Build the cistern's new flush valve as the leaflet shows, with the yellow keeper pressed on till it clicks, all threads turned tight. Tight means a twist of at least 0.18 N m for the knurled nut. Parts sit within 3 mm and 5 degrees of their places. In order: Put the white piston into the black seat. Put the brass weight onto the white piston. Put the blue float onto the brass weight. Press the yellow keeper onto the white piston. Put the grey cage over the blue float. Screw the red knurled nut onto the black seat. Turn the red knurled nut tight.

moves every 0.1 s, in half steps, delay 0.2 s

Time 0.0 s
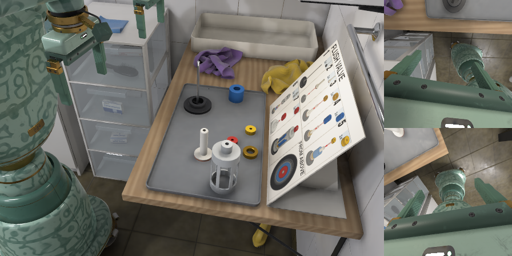C541 R445600391500600500463500407110e402546334 L470612490500600501463501407110e437571554

hold
B501499500
B504496500
R499500498 L499500498 B508492500
B512488500
R501500497 B516485500
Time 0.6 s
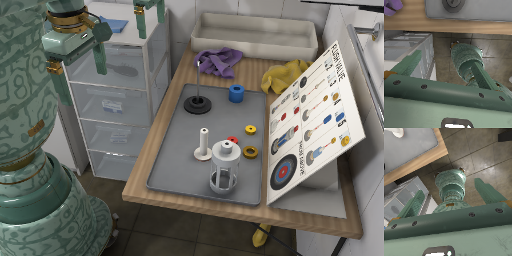C541 R446600390500600500463500407110e403546333 L470612489501600500463500407110e438571553

B519482500
B522479500
B524477500
B525476500
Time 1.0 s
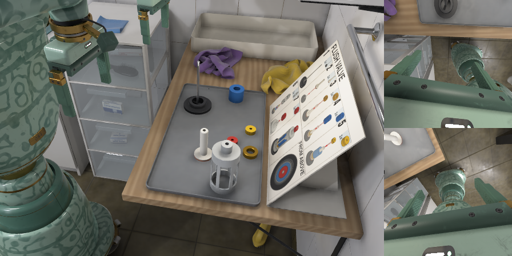C541 R450600381499600500463500407110e407546325 L474612480500600500463501407110e441571544

L500498500 B526475500
B527475500
B526475500
B525476499
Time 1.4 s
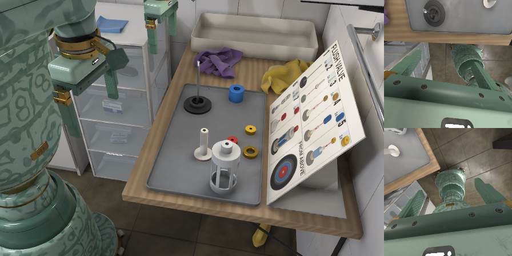C541 R457600366500600500463500407110e413546311 L481612465500600501463501407110e448571531

B523478499
B521480500
B518483500
B515486500
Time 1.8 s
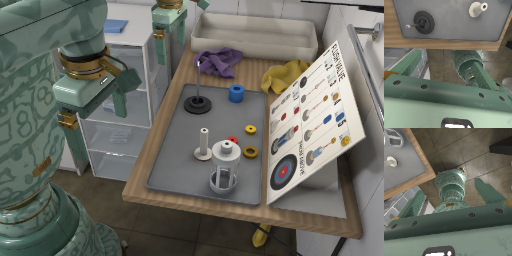C541 R463600353499600500463500407110e419546297 L487612452500600501463501407110e454571517

B511489500
B507493500
hold
hold
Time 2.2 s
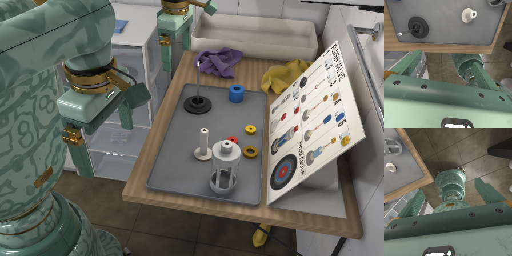C541 R466600345499600500463500407110e423546289 L491612444500600501463501407110e458571508

hold
hold
hold
hold
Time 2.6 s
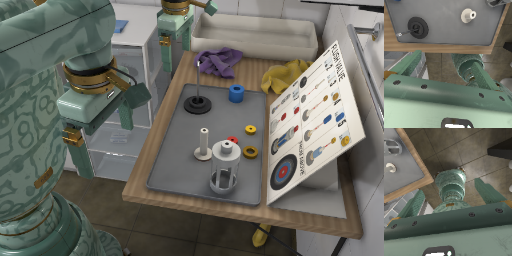C541 R466600345499600500463500407110e423546288 L491612444500600500463501407110e458571508

hold
hold
L500500500
L504500499502498499500
L511500498504496495500
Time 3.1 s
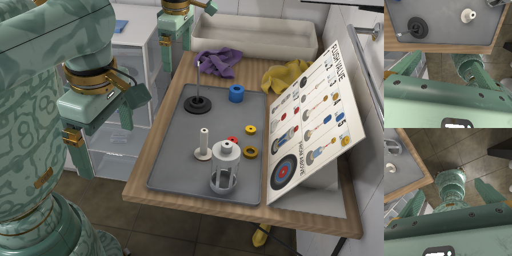C541 R466600345499600500463500407110e423546288 L491612444500600500463501407110e458571508

L516502495507494493500e515498490
L521502491508492490500e522502486
L525504486507490488500e526502481
L528506481507488488500e531504477
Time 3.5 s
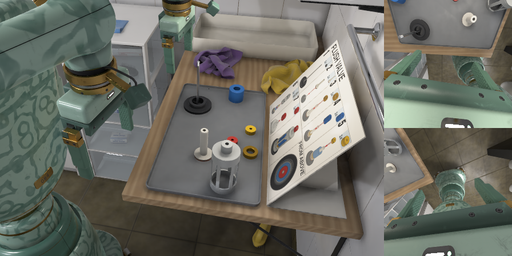C541 R466600345500600500463500407110e423546288 L493612444503600504466504406110e460570506

L530510476506488487500e535508473
L531512470503488486500e536516471
L530514466500488486500e536524474
Re501500502 L528518462498488487500e535528473
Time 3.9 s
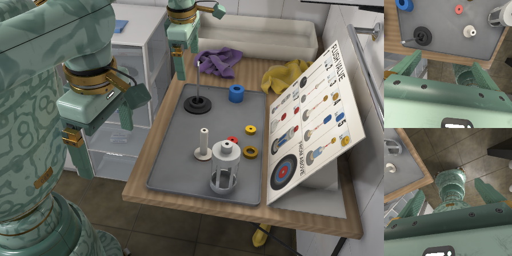C541 R466600345499600500463500407110e423546288 L499614439511599509475512404110e467571501

Re500500500 L523520459494488487500e532534472
L520520458491486489500e528542474
L518522462490486492500e526544474
L515522464488486493500e521546477
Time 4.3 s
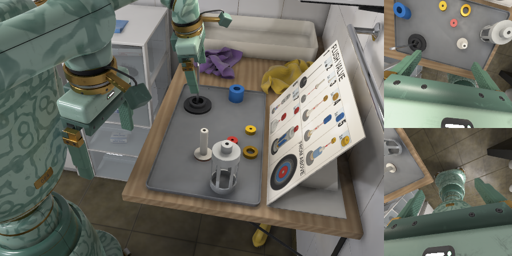C541 R466600345499600500463500407110e423546288 L505618431520598510485513402110e475577495

L511522469489486495500e515544483
L508518476491488497500e510536486
L507514481491490497500e504530492
L504510488493492497500e502522496
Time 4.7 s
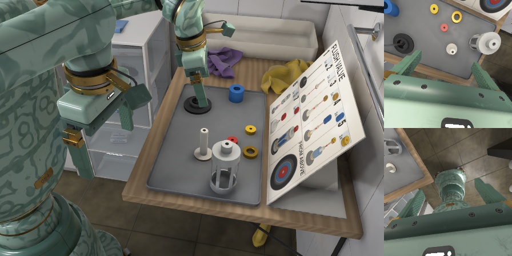C541 R466600345499600500463500407110e423546288 L509623423523597504496505400110e479586490

L501506494e502514496
hold
L499500498498500501500
hold
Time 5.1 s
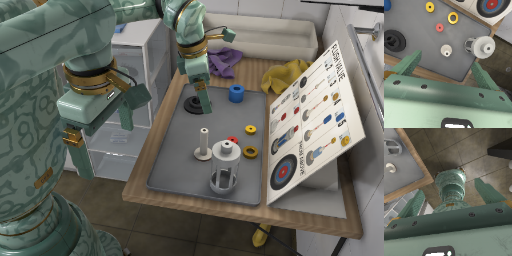C541 R466600345499600500463500407110e423546288 L510625420525597501502501400110e480591488

hold
L498516501500500500460
L497538499500500500460
L497560499500500500460
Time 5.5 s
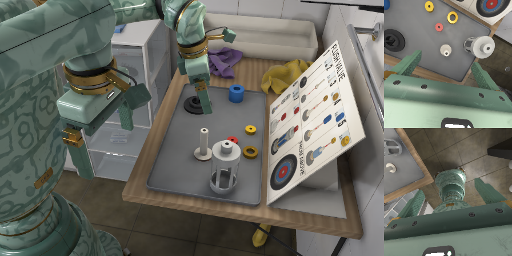C541 R466600345500600500463500407110e423546288 L510625420524597501502500400110e480591488

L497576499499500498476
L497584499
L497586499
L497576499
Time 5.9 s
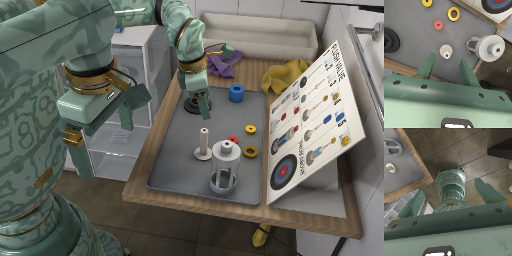C541 R466600345499600500463500407110e423546288 L510635420524597501502500400053e479598489

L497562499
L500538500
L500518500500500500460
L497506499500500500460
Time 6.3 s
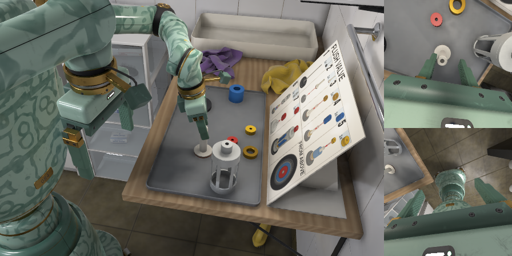C541 R466600345499600500463500407110e423546288 L510655420524597500503500400048e476606490

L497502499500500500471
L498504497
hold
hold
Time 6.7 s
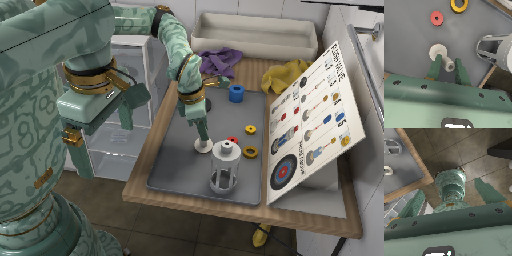C541 R466600345500600500463500407110e423546288 L509657420525597501503501400028e476607490

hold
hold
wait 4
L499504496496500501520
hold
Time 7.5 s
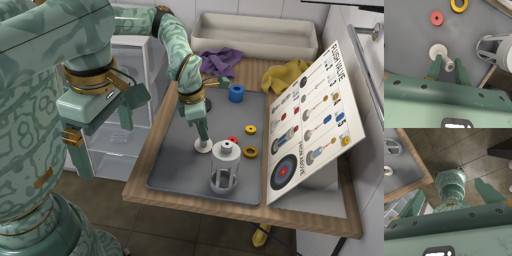C541 R466600345500600500463500407110e423546288 L509657420525597502503501400028e476607489

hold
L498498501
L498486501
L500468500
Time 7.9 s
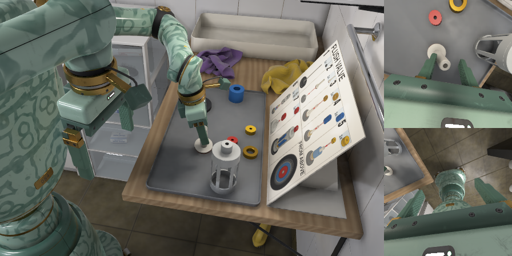C541 R466600345499600500463500407110e423546288 L510657419524597500503500400048e476607489

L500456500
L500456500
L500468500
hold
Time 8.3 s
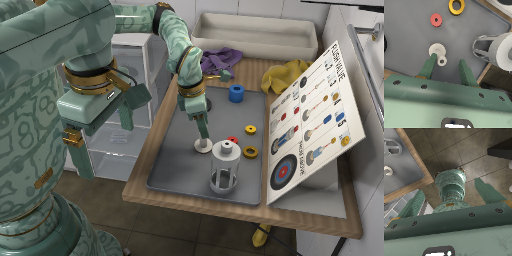C541 R466600345499600500463500407110e423546288 L510651419525597500503499400048e477604490

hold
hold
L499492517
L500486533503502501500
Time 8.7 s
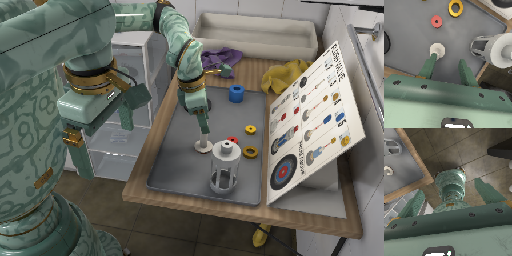C541 R466600345499600500463500407110e423546288 L510648419524597500503499400048e477602490

L498494537
L499506532
L500508519
hold
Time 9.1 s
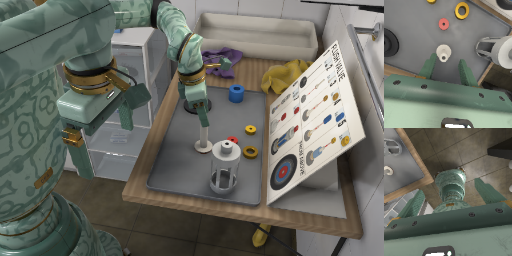C541 R466600345500600500463500407110e423546288 L510647426524597501502500400048e474600494

hold
hold
L500512500
L500526500
L498536501
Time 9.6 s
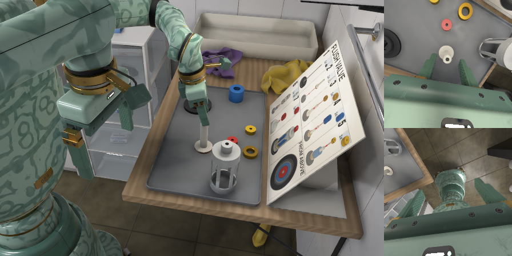C541 R466600345499600500463500407110e423546288 L510648427524597501502500400048e473600496

L497538499
L497530499
L500516500500500500460
L500506500500500500460
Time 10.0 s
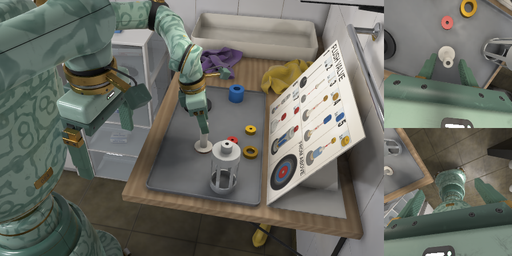C541 R466600345499600500463500407110e423546288 L510656427524597501502500400048e472603496

L500502500500500500460
L498500501500500500479
hold
hold
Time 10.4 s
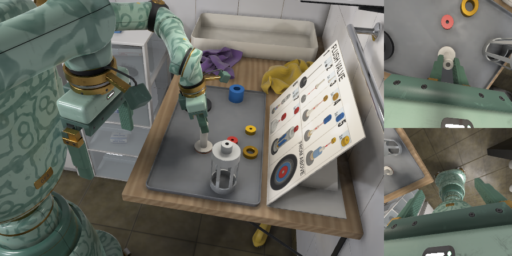C541 R466600345499600500463500407110e423546288 L510657427524597501502500400021e472604495

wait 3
L498478501
L498454508
L498430523
L496418541
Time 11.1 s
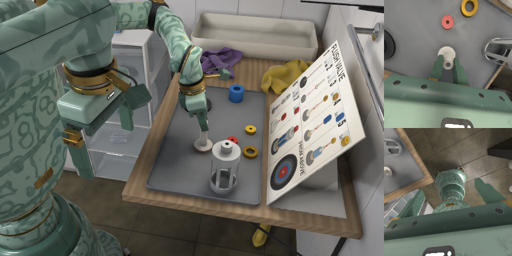C541 R466600345499600500463500407110e423546288 L510654428524597501502500400021e472603496

L496412553
L495414558
L494418564
L495422568
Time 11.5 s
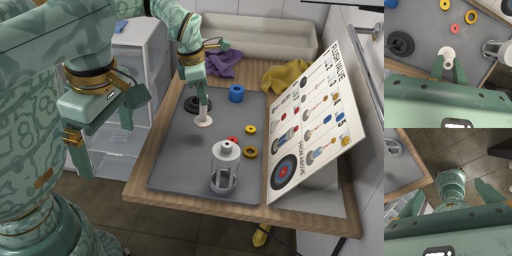C541 R466600345499600500463500407110e423546288 L509637437524597500502500400021e468595502

L495424573502500499500
L494428575
L493434581
L493442584
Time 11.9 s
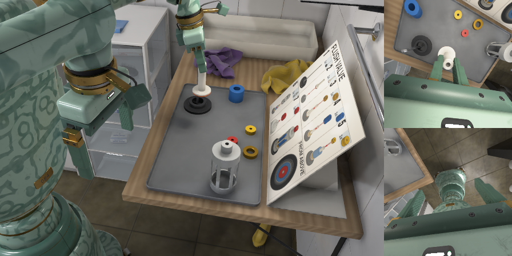C541 R466600345499600500463500407110e423546288 L508620452524597500501500400021e458586510

L493456588
L494476585
L495496568
L496508545
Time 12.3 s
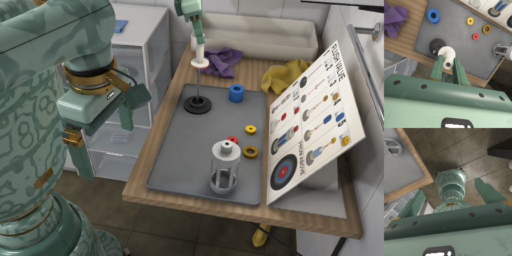C541 R466600345499600500463500407110e423546288 L507610467524597500501500400021e445581516

L498506523
hold
hold
hold
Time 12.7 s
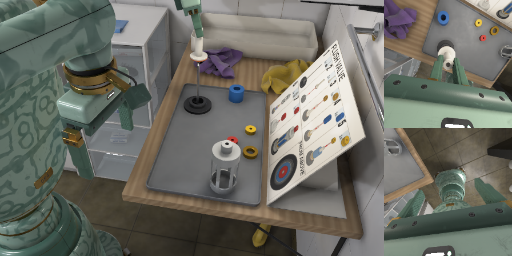C541 R466600345499600500463500407110e423546288 L506610478524597500501500400021e436579519

hold
hold
L497498499
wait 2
L499500498
hold
L499502498
L499512498
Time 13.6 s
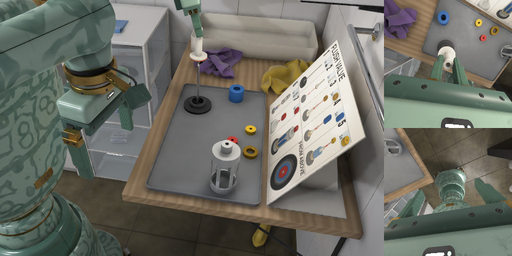C541 R466600345499600500463500407110e423546288 L506610478524597500502500400021e436579519

L499528498501500502500
L499540498
L497552499
L498566501
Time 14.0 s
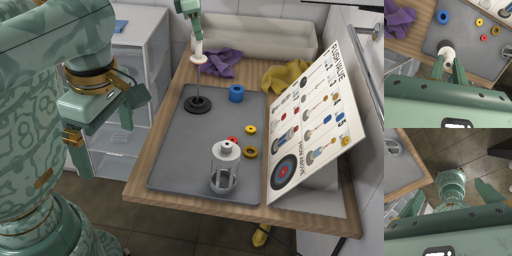C541 R466600345499600500463500407110e423546288 L506614478524597501502500400021e436579519

L498580501
L498588501
L498586501e497508502
L497582499e503512501
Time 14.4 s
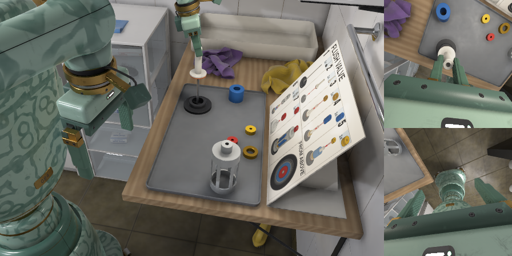C541 R466600345500600500463500407110e423546288 L506628478523597501502501400021e434579519

L499578498
L499560498
L498536501
L498516501
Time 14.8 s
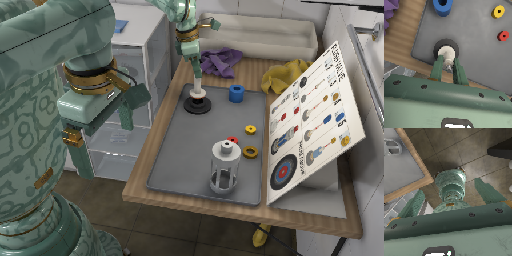C541 R466600345500600500463500407110e423547288 L506647478523597501502501400021e435581519

hold
hold
hold
L497498499502500499527
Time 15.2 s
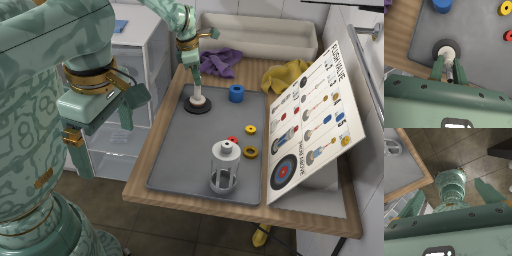C541 R466600345500600500463500407110e423546288 L506652478523597501502501400021e435581519

hold
hold
L500498500
hold
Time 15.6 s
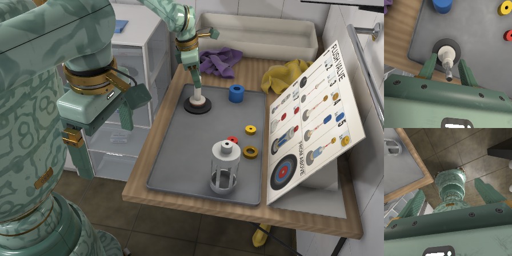C541 R466600345499600500463500407110e423547288 L506652478524597502502501400048e435581519

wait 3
L494474502
L490446499
L492418496498502497500
L498402494498502494518e485498503
L507398486501504490500
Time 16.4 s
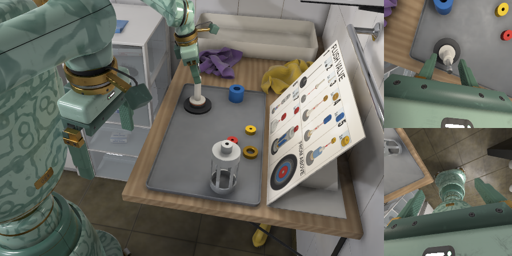C541 R466600345499600500463500407110e423546288 L505646478524597502502501400048e433580520

L518404474501506487500
L529432457501506487500
L539466443498506487500
L548510430497506485500
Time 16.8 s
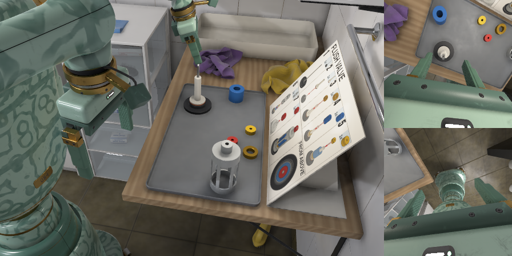C541 R466600345499600500463500407110e423546288 L506625475531595500499501400066e432579520

L553542427499508484500
L551562428498508482500
L548570430498508482500
L544576433498508482500
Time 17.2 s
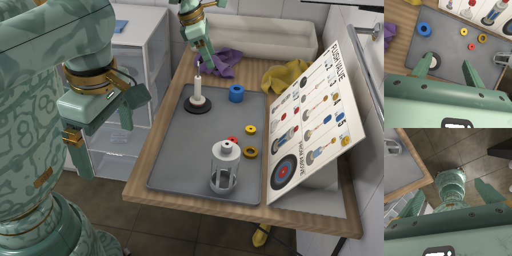C541 R466600345499600500463500407110e423546288 L514623463539592499495501400066e445582516

L544576435497508481500
L544578435495508482500
L544580435496508483500
L544578435498508482500
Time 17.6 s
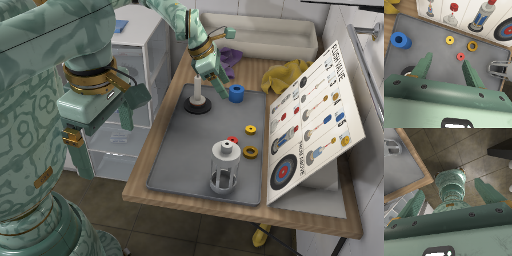C541 R466600345500600500463500407110e423546288 L526641447552585495490501401066e457589510

L544574435498508482500
L544568433497506485500
L544560433497506488500
L536540445e535532451
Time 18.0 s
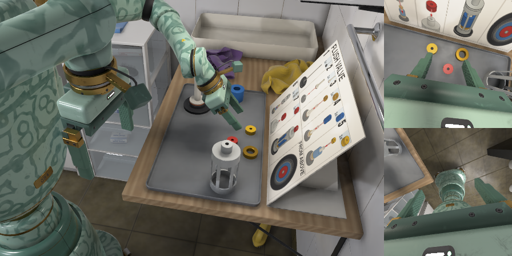C541 R466600345500600500463500407110e423546288 L536657433562578491485501401066e468600501

L525520462
L513506480499500498500
hold
hold
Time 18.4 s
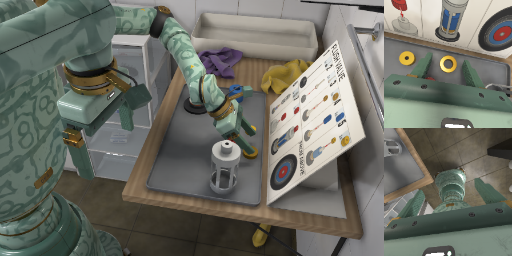C541 R466600345499600500463500407110e423546288 L545666421565575488482500402066e475607490

hold
hold
hold
L498522501
L500542500
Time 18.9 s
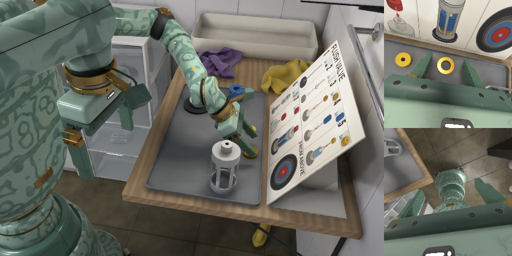C541 R466600345499600500463500407110e423546288 L545667420566575488482500402066e476608489

L500536500
L500516500499500498460
L497506499499500498460
L498502501500500500460
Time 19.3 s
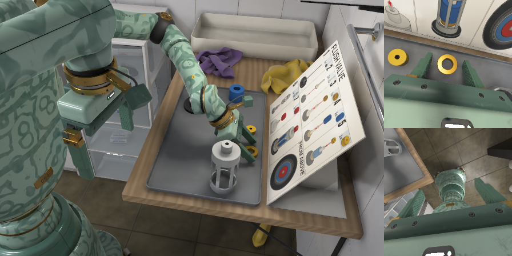C541 R466600345499600500463500407110e423546288 L545673420566574488482500402064e475611488

L498502501500500500490
L498502501500500500490
L498502501501500502490
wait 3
L497478502
L493452507500502500500
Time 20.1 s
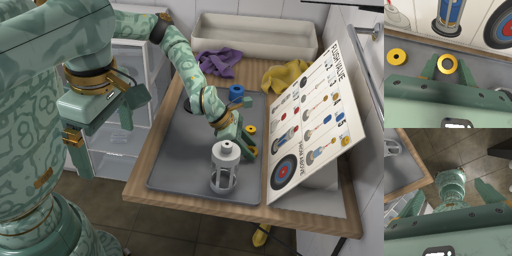C541 R466600345499600500463500407110e423546288 L545674420566574488482500402043e475611488

L485428524499508498500
L471420543502514499500
L462420556500518500500
L455426563500522500500
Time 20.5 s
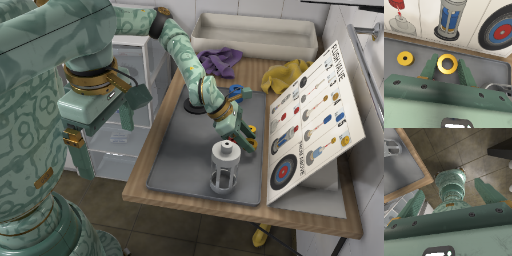C541 R466600345499600500463500407110e423546288 L544667421566574487481500402043e473607493

L455432566500524500500
L452432570500526500500
L451436571500526500500
L451440571500524500500
